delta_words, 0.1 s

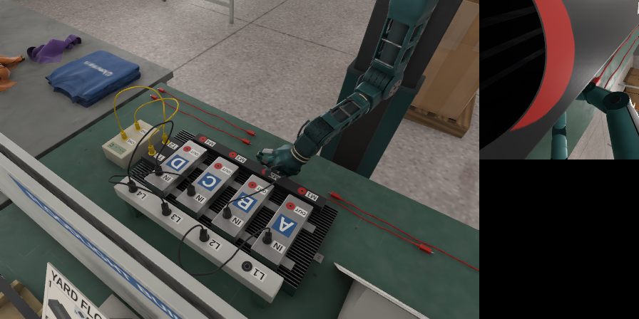R 107 747 668, -52 68 52, 7 -57 82, 24, tips 0 -18 150, 19 11 153, -19 11 153. Base. Camera 769, 2 74 67, 100 -3 0

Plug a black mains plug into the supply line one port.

R right 1 down 4 away 3 tipright 1 close 7t500500502i495497500m504497500 B500500500
